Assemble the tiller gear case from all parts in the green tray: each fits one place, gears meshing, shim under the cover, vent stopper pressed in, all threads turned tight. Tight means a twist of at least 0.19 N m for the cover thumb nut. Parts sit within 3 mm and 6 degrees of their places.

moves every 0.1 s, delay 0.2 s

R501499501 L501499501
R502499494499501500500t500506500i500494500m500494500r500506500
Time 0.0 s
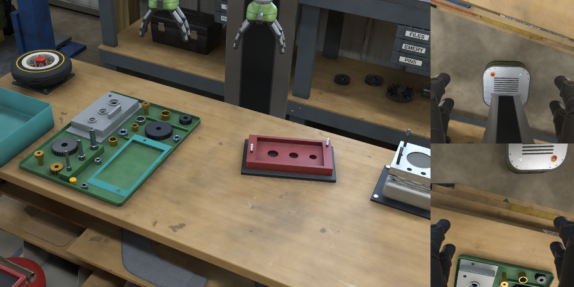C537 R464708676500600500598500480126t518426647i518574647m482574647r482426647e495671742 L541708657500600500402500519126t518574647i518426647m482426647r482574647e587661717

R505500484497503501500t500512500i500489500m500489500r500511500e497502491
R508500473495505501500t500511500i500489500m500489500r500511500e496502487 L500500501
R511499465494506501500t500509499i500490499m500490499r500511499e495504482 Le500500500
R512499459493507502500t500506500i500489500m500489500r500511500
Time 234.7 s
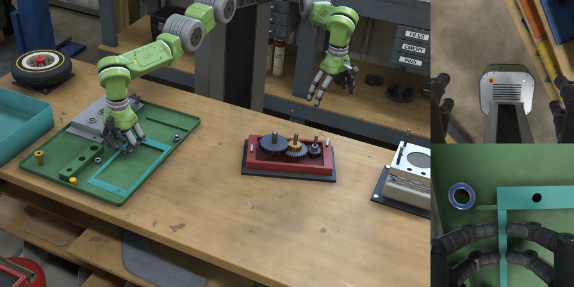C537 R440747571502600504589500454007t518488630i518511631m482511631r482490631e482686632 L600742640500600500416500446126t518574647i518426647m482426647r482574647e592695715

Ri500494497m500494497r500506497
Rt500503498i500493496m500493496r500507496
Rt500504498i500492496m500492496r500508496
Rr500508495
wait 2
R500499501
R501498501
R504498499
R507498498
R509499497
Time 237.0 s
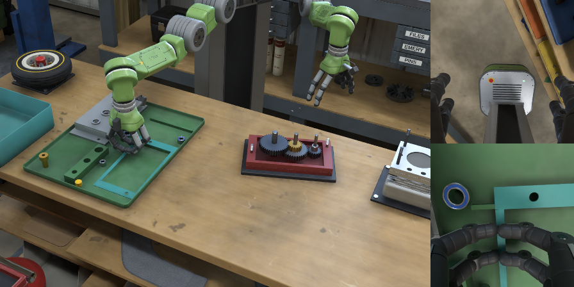C537 R445747568502600504589500454000t518488631i518503628m482504628r482488631e484686632 L600742640500600500416500446126t518574647i518426647m482426647r482574647e592695715

Rt500496500i500507501m500507501r500496499
Rt500497500i500508502m500509502
Ri500508502m500508502r500497499
Ri500505502m500505502r500499500
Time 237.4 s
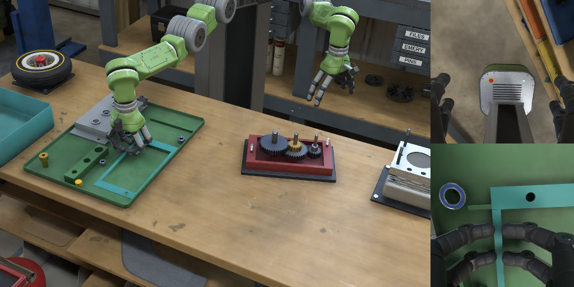C537 R446747568502600504589500454009t518484631i518509628m482508628r482485631e484686632 L600742640500600500416500446126t518574647i518426647m482426647r482574647e592695715

Rt500501499r500501500
Rt500502500i500502501
Rm500501500
Rm500501500
hold
R500498501
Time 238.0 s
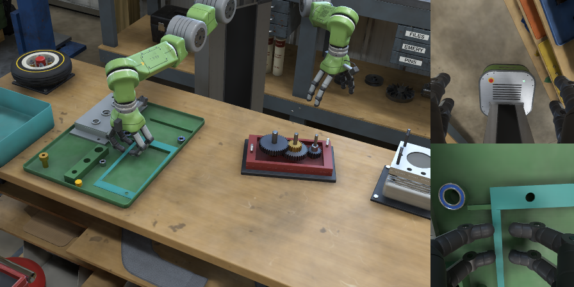C537 R446747568502600504589500454015t518484631i518515630m482515630r482484630e484686632 L600742640500600500416500446126t518574647i518426647m482426647r482574647e592695715

R500495501
R500491501
R500486502
R500482502
R500480501
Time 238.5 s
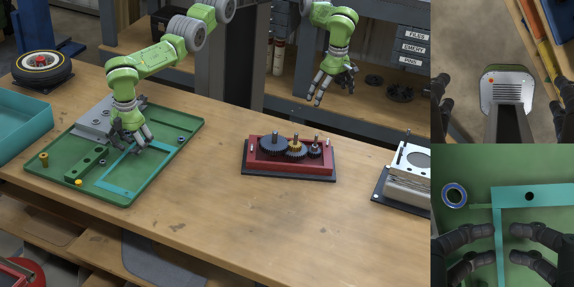C537 R446746568502600504589500454015t518485631i518516630m482516630r482484630e484686632 L600742640500600500416500446126t518574647i518426647m482426647r482574647e592695715

R501481501
R500488501
R500495501
hold
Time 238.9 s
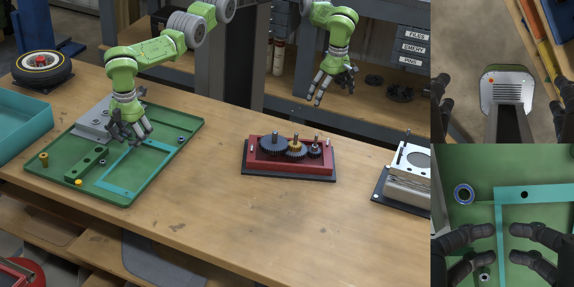C537 R446738568502600504589500454015t518485631i518516630m482516630r482484630e484682631 L600742640500600500416500446126t518574647i518426647m482426647r482574647e592695715

hold
Rt500497502i500502502m500502502r500498502
Rt500485511i500514511m500514511r500486511
Rt500468517i500535518m500536518r500465518
Rt500453513i500548514m500548514r500452514
